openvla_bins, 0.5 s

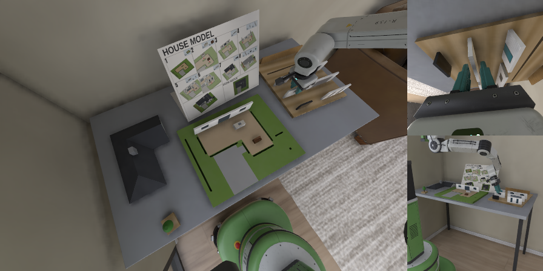R 429 -220 626, 40 17 90, -39 -86 33, 26. Base. Head -29 69. Camera 1350, 0 -36 -93

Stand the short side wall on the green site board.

140 130 145 128 128 128 69 128 128 128 128 128
